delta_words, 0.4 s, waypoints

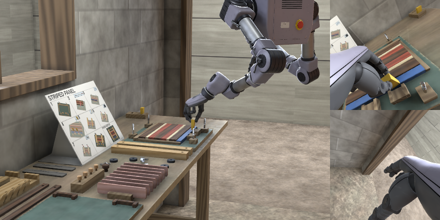R 537 360 2890, 0 100 0, -53 0 85, 96, tips 15 -12 123, 26 105 124, 5 106 125, -16 106 122, -40 102 103. L 134 505 2257, -5 99 13, 95 8 -30, 9, tips 15 -34 124, 21 -59 125, 5 -58 126, -12 -43 55, -28 -40 51. Base. Camera 597, 0 20 98, 100 -1 0

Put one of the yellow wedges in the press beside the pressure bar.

R right 0t500500500i500500500r500500500 L right 1 down 6 away 1 tipnear 4 tipleft 2 close 9t505465483i499518492m500519490r500500500l500501500 B500500500
